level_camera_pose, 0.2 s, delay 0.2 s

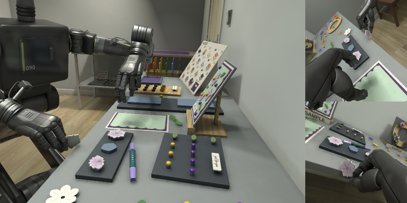R -231 312 516, 40 91 13, 89 -34 -31, 0, tips 15 38 125, 18 48 125, 6 44 71, -10 40 63, -21 39 57. L -80 222 705, -1 100 -4, 28 4 96, 66, tips 15 -6 125, 24 -87 125, 6 -87 125, -10 -40 66, -21 -39 59. Base. Camera 325, 1 32 95, 100 -3 0
R442578379540591513589466469000t500500500i500500500m500500500r500500500l500500500 L480556426499600496528504596066t500500500i500500500m500500500r500500500l500500500 B500500500

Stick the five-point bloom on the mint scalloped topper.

Rt501505498i500496498m500500498r500501497l500501498 Lt500500499
